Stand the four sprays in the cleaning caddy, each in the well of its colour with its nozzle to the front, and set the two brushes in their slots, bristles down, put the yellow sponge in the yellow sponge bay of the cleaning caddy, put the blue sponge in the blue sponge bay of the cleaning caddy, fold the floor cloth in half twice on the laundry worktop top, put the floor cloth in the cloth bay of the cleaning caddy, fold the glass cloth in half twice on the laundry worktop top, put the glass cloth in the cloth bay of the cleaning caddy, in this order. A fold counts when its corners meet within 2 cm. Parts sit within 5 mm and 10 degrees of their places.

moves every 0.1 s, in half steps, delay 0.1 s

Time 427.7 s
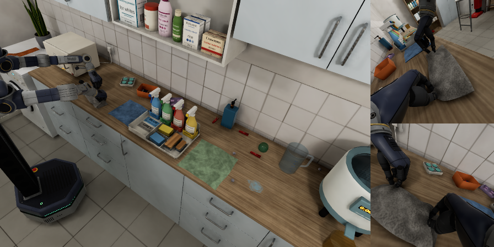C545 R356791595483597517569500572000t513539624i516554625m507545563r490543556l478542551e351702500 L335795636492599489426502568000t516454624i515436625m506457573r490460565l479461558e252735634

Lm500500497r500500497l501499497
Li502513496m500500497r500500497
Lt500488495m500500497l500500498
Lm500500497r500500497l500500498
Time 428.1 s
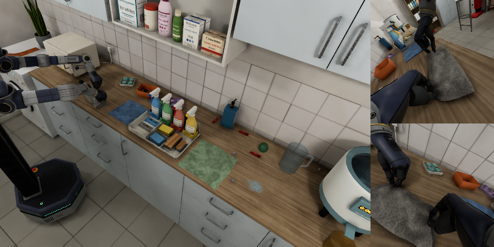C545 R356791595483597517569500572000t513539624i516554625m507545563r490543556l478542551e351702500 L335795636492599489426502568000t516453624i515437625m507456569r490460561l479460555e252735634

Lm500500497l500500498
Lm500500497r500499497l500499498
Lm500500497l500499498
R495496493 L492496498
R492490489 L489486494m500499498r499499499l500499499e494490508
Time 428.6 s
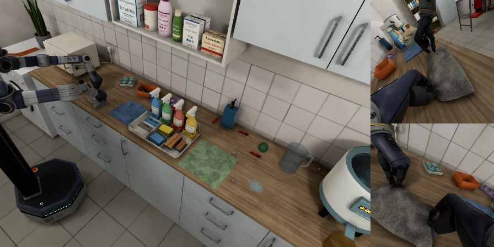C545 R356791595483597517569500572000t513539624i516554625m507545563r490543556l478542551e351702500 L335795636492599489426502568000t516453624i515437625m507456565r490459558l479460552e252735634

R491486486 L490478493r499499499l500499499
R488486485 L489472490
R487486482e501486489 L487470486500498500500m500499499r500499499
R486486479e501486489 L484470483500496500500
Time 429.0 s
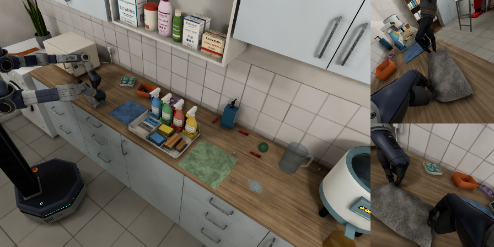C545 R355789593483597517569499572000t513539624i516554625m507545563r490543556l478542551e352700497 L333791635492599489426501568000t516453624i515437625m507455563r490458557l478458551e248734636

R486488479e502492488 L482472482500492500500r500498499
R483488480e502494488 L481472481500490500500
R485490481e501494489 L482476482500492500500
R490492484e501494489 L486480484500494500500
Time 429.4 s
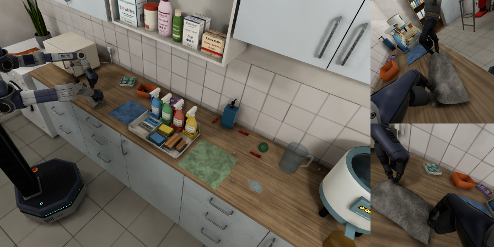C545 R352786589483597517569500572000t513539624i516554625m507545563r490543556l478542551e352697494 L330785632492599489423501564000t516453624i515437625m507455563r490457556l478458551e241733638

R494496490e500498496 L492488489500496500500
hold
L499498497
hold
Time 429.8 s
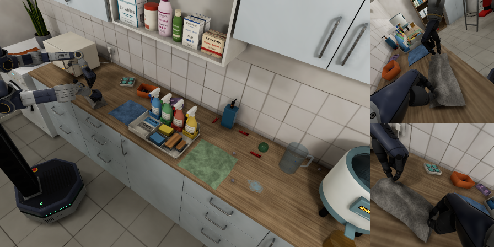C545 R350785587483597517569500572000t513539624i516554625m507545563r490543556l478542551e352696492 L328783630493599489421501561000t516453624i515437625m507455563r490457556l478458551e238733639

hold
hold
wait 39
L497498496
R494500495500502500500 L496494491500504500500
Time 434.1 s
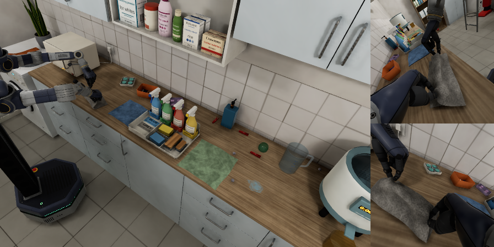C545 R350785587483597517569500572000t513539624i516554625m507545563r490543556l478542551e352696492 L328783630493599489421501561000t516453624i515437625m507455563r490457556l478458551e238733639

R488502489500506500500 L494490486500508500500
R484504487502510501500 L498494486500512500500
R483504484503510499500 L506502489500512500500
R489508487501510498500 L513510498499510502500
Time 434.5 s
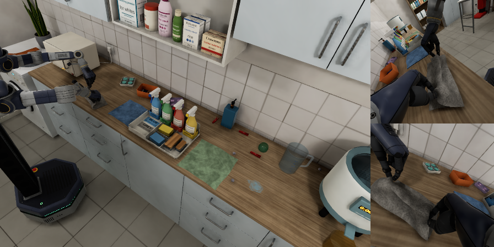C545 R348786586483597518572500569000t513539624i516554625m507545563r490543556l478542551e353698491 L328782628492599489424501565000t516453624i515437625m507455563r490457556l478458551e239733639

R494514490500510500500 L514516503499506502500
R502516496500510500500 L513518505500504500500
R507516499500508500500e499514511 L512518504501504498500
R508514502e499506511 L512518504503504499500
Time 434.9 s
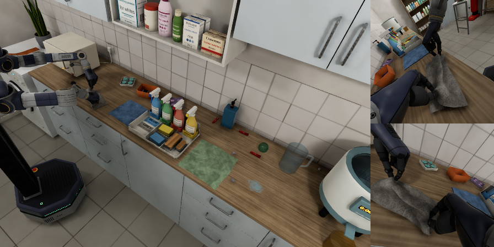C545 R348788584485597520577499563000t512540624i516554625m507545563r490543556l478542551e353703490 L331785628491599489428501570000t516453624i515437625m507455563r490457556l478458551e244733638

R508512502500502500500 L512516502
R510510503500502500500 L510516503500502500500
R512508504 L510516503500502500500
R512508504501502498500 L510516503500502500500
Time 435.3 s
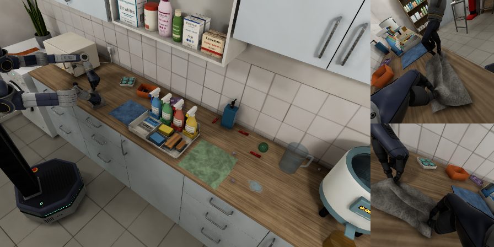C545 R350791585486597520579499562000t512540624i516554625m507545563r490543556l478542551e353705491 L334789629491599490430501571000t516453624i515437625m507455563r490457556l478458551e249734636

R511508506 L510516503500502500500
R509506505500502500500 L511514501500502500500
R506504501 L508510502501502498500
R503502499 L503504499
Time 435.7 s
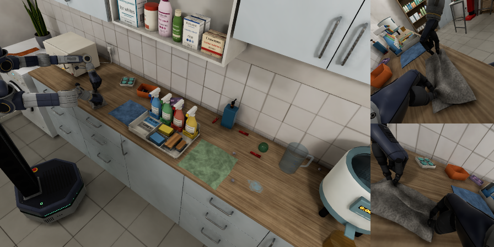C545 R353793587486597520580499560000t512539624i516554625m507545563r490543556l478542551e353706493 L336793630490599489431501572000t516453624i515437625m507455563r490457556l478458551e253734634

R500500500
hold
L498500499
hold
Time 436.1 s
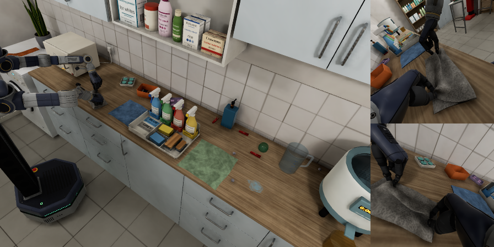C545 R353794587486597520580499560000t512539624i516554625m507545563r490543556l478542551e353706493 L337793630491599490431501573000t516453624i515437625m507455563r490457556l478458551e254734633

hold
R501502498 L500500500
R504504500 L500502504
R506504501 L500502504
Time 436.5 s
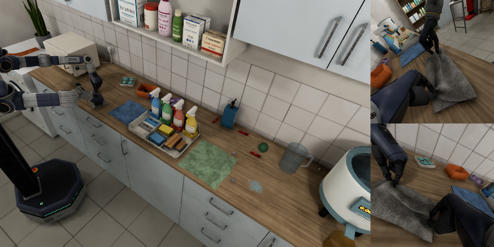C545 R353794587486597520580499560000t512539624i516554625m507545563r490543556l478542551e353707493 L337794631491599490431501573000t516453624i515437625m507455563r490457556l478458551e254734633

R504504500 L500502504
L501502503
hold
hold
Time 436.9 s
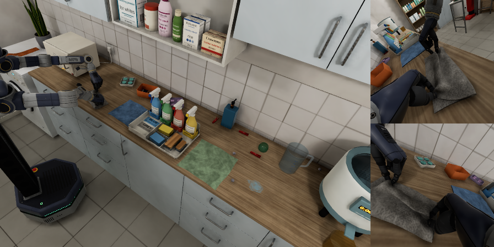C545 R354794588486597520580499560000t513539624i516554625m507545563r490543556l478542551e353707493 L337794632491599490431501573000t516453624i515437625m507455563r490457556l478458551e255734633

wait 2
Rt503508497i501492497m500500502r500500501l500500501 Lt500495498i502509497m500500502r500501501l500500501
Rt503495500i500505500m500500504r501497503 Lt499510500i500500499m500502506r500502505l500501503
Rt502483500i499516500m499499509r500498506l501498504 Lt499521500i500492500m500501507r500501506l500501505
Rt502481501i499518500m499499506r500498509l501498507 Lt499521500i499490500m499501508r500502508l501502507
R498500499t501480500i499515500 Lt499524500
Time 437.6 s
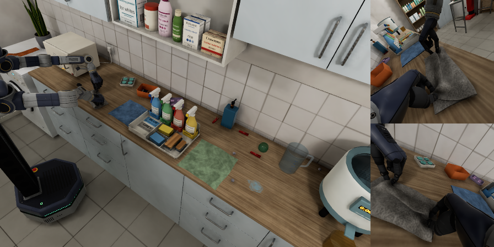C545 R355795587486597520580499560001t515536624i516559625m507544567r490540559l478541553e353707493 L338795632491599490431501573000t516460624i515436625m507456568r490458560l478459554e256734633

Rt500485500m500500502l500499504 Lt499519499m500501504l501501503
Rt500489500i500502500m500500502 Lt499515499m500500502r500500502l500500501
Rm500500502 Lt499510499m500500502r500500501l500500501
Rt499497500i500499500m500500502
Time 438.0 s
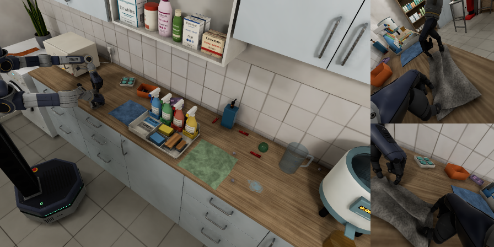C545 R355795588486597520580499560027t516516624i515574625m506543572r490540566l478539559e353707493 L338795632491599490431501573026t515483623i515427625m506457573r490460565l479461559e255734633

R500500500m500500502 L496498498t500502501
Rt498500500 L496498500t500499501i500501500
R502498501t498502500 L496500500t500497501
Rt498503500 L496500500t500496501
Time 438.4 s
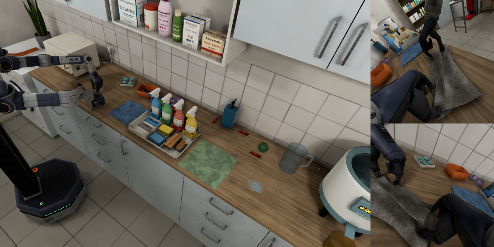C545 R355795588486597520580499560029t516514624i515574626m506543574r490540566l478539559e353707493 L337794632491599490431501573030t515487623i515427625m506457574r490460566l478461560e255734633

R504500502t498504500 Lt500495501
R504500502t499505501 L497498501t500495501
R504500500 Lt500495501
Rt499504500 L497500501t500496500
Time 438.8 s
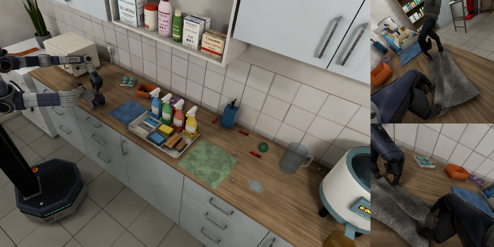C545 R355795589486597520580499560026t515517624i515574626m506543574r490540566l478539559e353707494 L337794633491599490431501573025t515482625i515427625m506457574r490460566l478461560e255734633

R503500499t499504500 Lt500497500
R502500501 Lt500497500
hold
R498490499e500490504 L496490498
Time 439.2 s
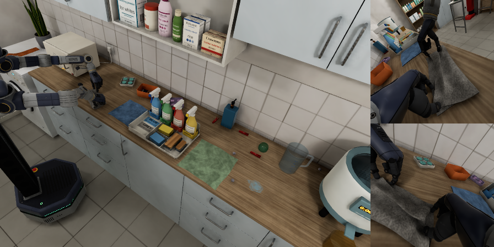C545 R356794589486597520580499560023t515520625i515573626m506543574r490540566l478539559e353707494 L337795633491599490431501573021t515479625i515427625m506457574r490460566l478461560e255734633

R499478497t500502499e499480502 L496478498e501496503
R495468493e501474494 L499466497e504482509
R490458485t501499500e500470487 L499456497t500501499e502472513
R487454468e502462470 L496456498500500500500t500502499
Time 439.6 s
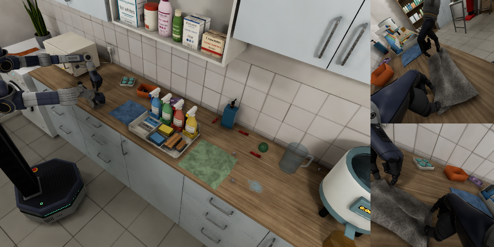C545 R356791589486597520580499560021t514522624i515573626m506543574r490540566l478539559e353703494 L337791633491599490431501573020t515477625i515427625m506457574r490460566l478461560e254732634

R487454455 L497464496
R492470464t500499500 L500478496
L499490497
R499500497
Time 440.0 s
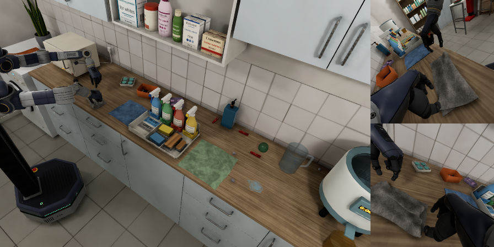C545 R354782581487597520580498560022t515521625i515573626m506543574r490540566l478539559e353696486 L336783633491599490431501573022t515479624i515427625m506457574r490460566l478461560e253729636

hold
hold
hold
hold
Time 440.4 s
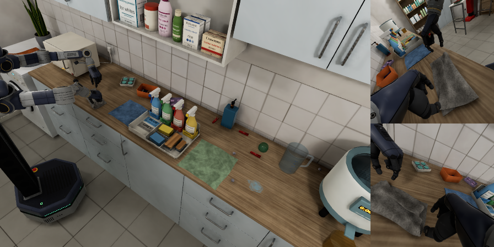C545 R354782581486597520580499560023t515520624i515573626m506543574r490540566l478539559e353696486 L337783634490599490431501573022t515479624i515427625m506457574r490460566l478461560e253729636

L497498496
L497498496
hold
hold
R490502502500506500500t500505500i500495500
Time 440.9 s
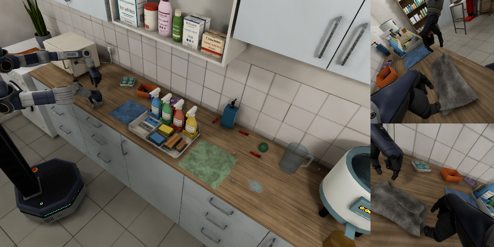C545 R354782581486597520580499560023t515520624i515573626m506543574r490540566l478539559e353696486 L336783633490599490431501573022t515479624i515427625m506457574r490460566l478461560e253729636

R483508507501514498500
R475512514501518498500t500505500i500495500
R471514516501522498500t500505500i500495500
R469516516501524498500t500504500i500495500e494528546
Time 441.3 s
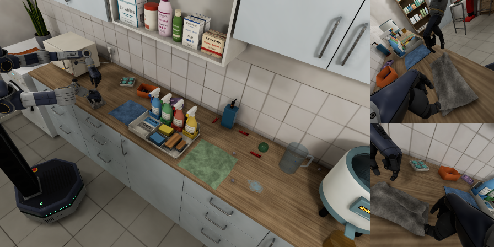C545 R351783583489597521585498553016t515525624i515569626m506543574r490540566l478539559e353700490 L336783633490599490431501573022t515479624i515427625m506457574r490460566l478461560e253729636

R471516516502524496500t500504500i500494500e490526549 Le506500497
R477516513502520496500t500505500i500494500e491526543
R482516509501514498500i500494500
R489516503500508500500t500505500i500494500
